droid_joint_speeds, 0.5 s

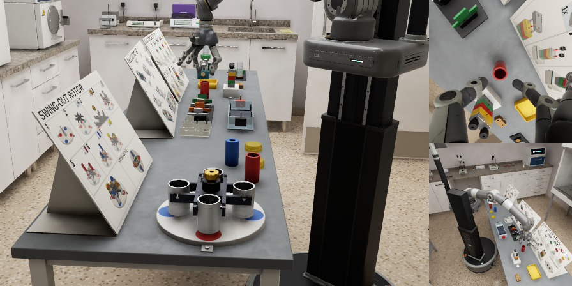R joints 100 70 -7 46 -14 76 -41, -110 -730 131, 0 0 -100, 6 -100 0, 50, tips 0 -38 176, 30 124 157, 0 35 178, -30 124 157. Torso joints 914. Base. Camera 1376 660 519, -70 -63 -34, -67 74 2

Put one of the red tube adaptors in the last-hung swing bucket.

[0.01, 0.13, 0.01, -0.07, 0.03, -0.08, 0.03, 0.67, 0.000, 0.000, 0.000, 0.000, 0.000, 0.000, 0.000, 0.000, 0.000, 0.000, 0.000, 0.000, 0.000, 0.000, 0.000, 0.000]
